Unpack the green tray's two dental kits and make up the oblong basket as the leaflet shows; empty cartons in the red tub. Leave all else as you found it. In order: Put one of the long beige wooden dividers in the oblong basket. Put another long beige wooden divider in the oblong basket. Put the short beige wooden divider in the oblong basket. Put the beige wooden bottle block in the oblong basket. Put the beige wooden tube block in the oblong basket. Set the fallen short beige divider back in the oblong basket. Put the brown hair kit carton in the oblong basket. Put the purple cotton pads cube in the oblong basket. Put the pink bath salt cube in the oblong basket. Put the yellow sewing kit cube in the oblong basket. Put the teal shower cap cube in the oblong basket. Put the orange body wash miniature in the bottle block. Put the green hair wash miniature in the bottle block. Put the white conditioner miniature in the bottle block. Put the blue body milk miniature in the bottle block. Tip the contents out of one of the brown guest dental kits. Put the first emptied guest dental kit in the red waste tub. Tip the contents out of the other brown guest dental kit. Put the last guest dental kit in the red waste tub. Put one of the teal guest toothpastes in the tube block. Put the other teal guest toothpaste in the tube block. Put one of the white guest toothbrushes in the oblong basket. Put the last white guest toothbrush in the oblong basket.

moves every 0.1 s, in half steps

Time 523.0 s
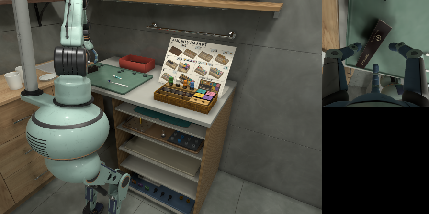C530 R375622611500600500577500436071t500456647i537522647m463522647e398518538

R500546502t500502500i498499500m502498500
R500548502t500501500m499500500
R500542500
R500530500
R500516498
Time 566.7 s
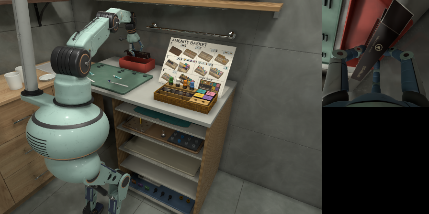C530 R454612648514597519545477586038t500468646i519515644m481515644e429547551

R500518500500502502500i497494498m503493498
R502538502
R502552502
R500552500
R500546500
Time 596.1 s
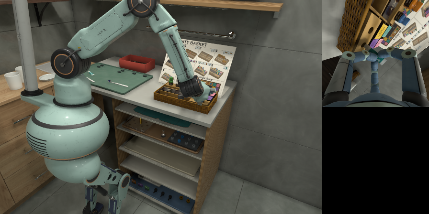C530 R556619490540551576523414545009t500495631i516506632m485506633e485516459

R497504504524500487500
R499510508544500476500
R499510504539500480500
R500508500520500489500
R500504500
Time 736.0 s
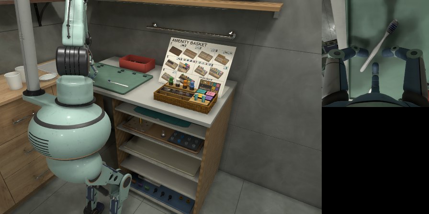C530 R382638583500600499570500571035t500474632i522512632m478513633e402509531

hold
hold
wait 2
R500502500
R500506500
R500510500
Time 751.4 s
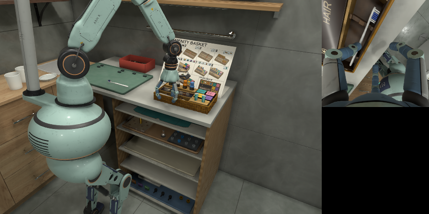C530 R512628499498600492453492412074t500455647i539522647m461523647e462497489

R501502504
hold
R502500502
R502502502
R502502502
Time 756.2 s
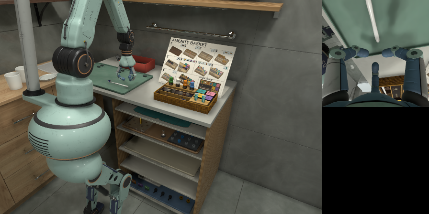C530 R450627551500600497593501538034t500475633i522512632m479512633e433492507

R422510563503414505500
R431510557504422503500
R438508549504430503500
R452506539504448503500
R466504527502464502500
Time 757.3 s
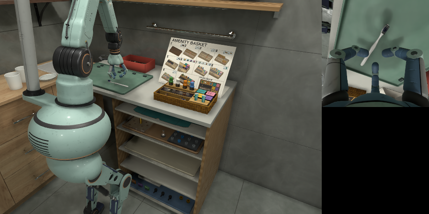C530 R432629566499600500547500588034t500475633i522512632m479512633e426496516

R499540496
R499544496500502500500
R500536498
R500520500
hold
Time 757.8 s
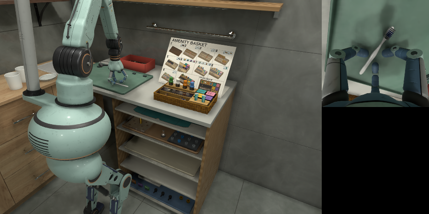C530 R432638565499600500548501588034t500475633i522512632m479512633e427501522

hold
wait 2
R500502500
R500506500
R500510500
R500510500
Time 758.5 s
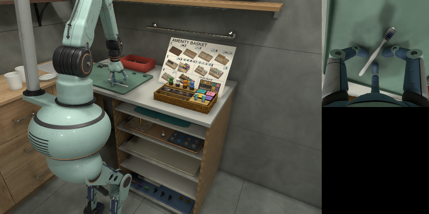C530 R432640565499600500548500588034t500475633i522512632m479512633e428501522

R500510500
R500510500
R500500500
Rm500501501
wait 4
Rt500505500i496498500m504498500
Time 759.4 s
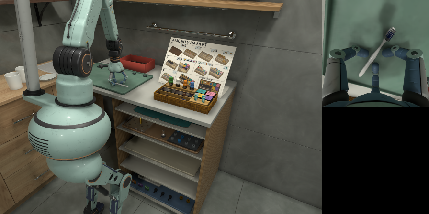C530 R432640565500600500548500587034t500475633i522512632m479513632e428502523

hold
Ri496498500m504497500
Rt500503500i496498500m504497500
Rt500503500i496498500m504497500
Rt500503500i496498500m504498500
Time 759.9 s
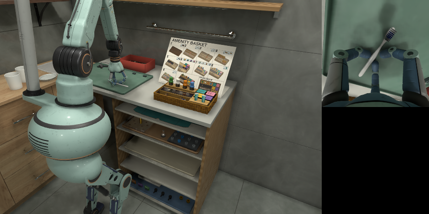C530 R432640565499600500548500588021t500481633i516509632m484509632e428502523

Rt500504500i496498500m504498500
Rt500504500i496498500m504498500
R500502500t500499500i496498500m504497500
Ri496498500m500499500
Rt500500499i500499500m501499500
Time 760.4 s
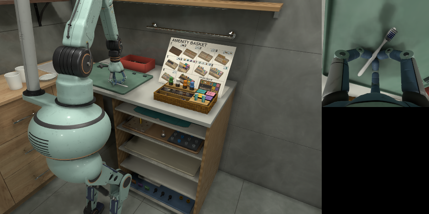C530 R432640565500600500548500587014t500482633i511506633m487507633e428502523

Rt500504498i498499498m503498498
Rt500506498i497498497m505497497
R500500500t500504499m504498498
R500500500i499499499m502498499
Rt500502499
Rm500497499
R500502500i499498499
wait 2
R505486497500506500500t500503498m500496499
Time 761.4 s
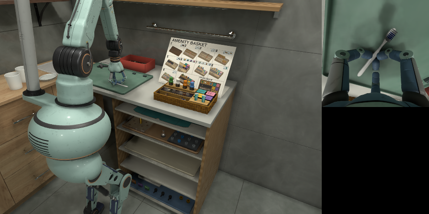C530 R432640565499600500549500587011t500484633i510506631m490507632e428502523

R511470492498514498500i498498499m501496499
R533466481498534498500i499498499m500497499
R556472466499556496500
R575480455501574494500
R587484448501586494500t500504498m501497498
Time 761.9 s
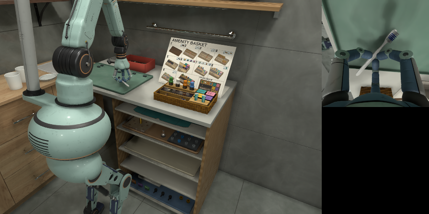C530 R446633556502600499584499555011t500484633i510506632m489507632e431496514

R589488446499588494500m501496498
R591488447499590492500
R591488445501590492500
R591488445501590490500
R591488445501590490500
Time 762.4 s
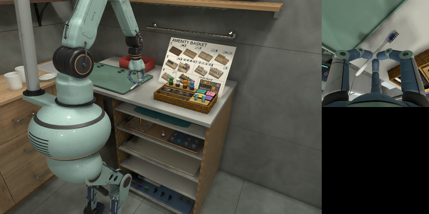C530 R469630543506600497598494480011t500484633i510506632m489507632e439494506

R589488446503588490500
R591488447506590489500
R591488445506592489500
R589488446506588489500
R591488447506588489500
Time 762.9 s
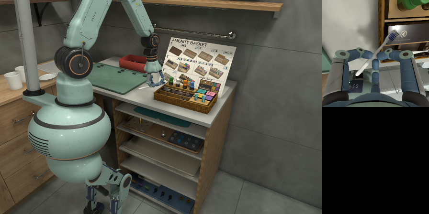C530 R496626526511599495541491409011t500484633i510506632m489507632e447493499

R591488447506588489500
R591488447508588489500
R586496450508584487500
R573506456508572489500
R553514469505552493500
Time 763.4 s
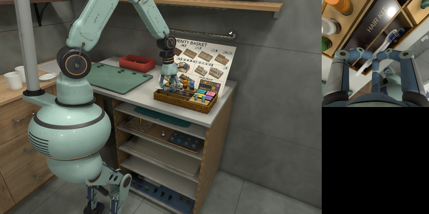C530 R518625513515599493467498406011t500484633i510506632m489507632e457496495

R535520479503534494500
R518514490501516496500
R504504499
R500500502500500498500
hold
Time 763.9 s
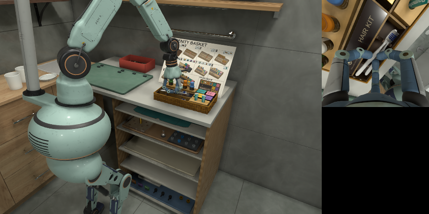C530 R521627511516598492457500410011t500484633i510506632m489507632e461498495

R500500500
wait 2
R500502500500498500500
R500504502498492500500
R499508504498492500500
R500510502
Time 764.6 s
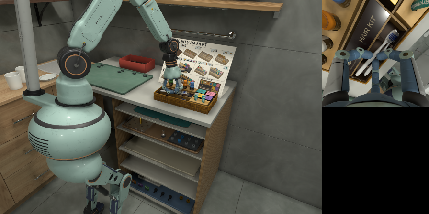C530 R521628512517598492460499408011t500484633i510506632m489507632e461499495

R500508500
R500508500
R500508500
R500506500
R500504500t500505497i500497500m500496499
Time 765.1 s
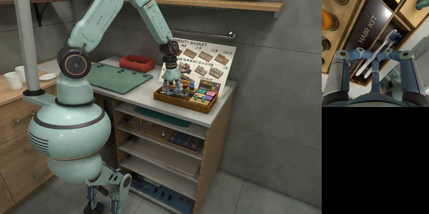C530 R521630512517598492461499408011t500484633i510506632m489507632e462500496

R500504500
hold
hold
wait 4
R500502500t500502498i500499499m500498499
Rt500500499i499500500m501500500
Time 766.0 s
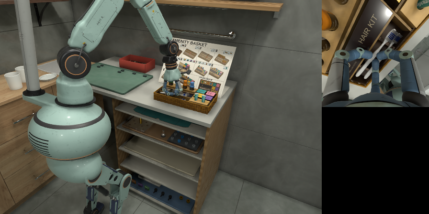C530 R521631512517598492461499408011t500484633i510506632m489507632e462500496

R500502500t500498500i502501500m498501500
Rt500496500i504502500m496502500
Rt500495500i505502500m495502500
Ri503502500m497502500
Rt500498501
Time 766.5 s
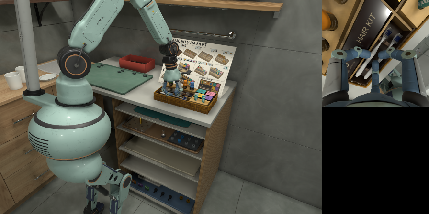C530 R521631512517598492461499408019t500480632i514508632m485509632e463500496

Rt500499501
Rt500499501
hold
R500498500
R500482500
R500466500t500501500i502501500m499500500
R500460500
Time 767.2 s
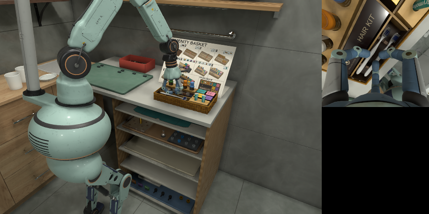C530 R521627512517598492461499408022t500479633i515509632m485510632e460498495

R500464500t500502499
R500480500t500501500
R500494500t500501500m499500500
hold
hold
R494482489t500488501i511506500m489506500
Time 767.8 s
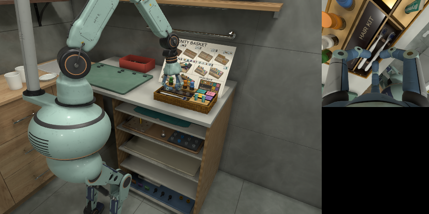C530 R521623512517598492461499408022t500480633i516510632m483509632e458496494

R486462474t500484506i521512514m479512514
R480446461t500471513i528516514m472516514
R474434454t500472512i522513510m478513510
R473428450i515509503m485509503
R473428450
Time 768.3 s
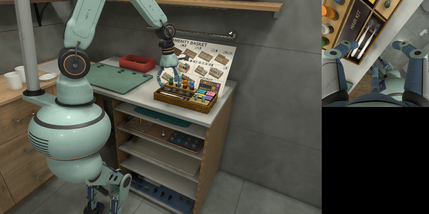C530 R515607501517598492461500408092t500445647i546527646m453527646e444487485

R473432452i504502500
R474434454t500499499
R481448463
R487464476t500499500
R494482489
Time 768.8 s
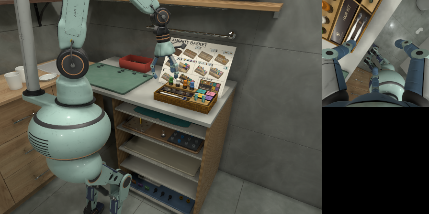C530 R510593491517598492461500408100t500443647i550529647m450529647e429481478

hold
hold
hold
hold
hold
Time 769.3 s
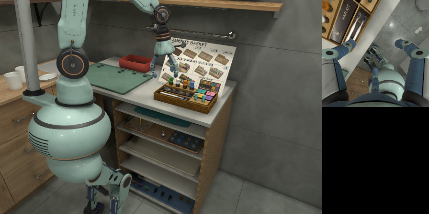C530 R509591490517598492461499408100t500442647i550529647m450529647e429481478

hold
hold
hold
hold
hold
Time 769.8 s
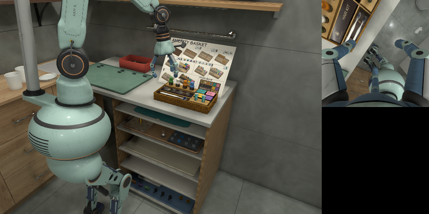C530 R509591490517598492461499408100t500442647i550529647m450529647e429481478

done
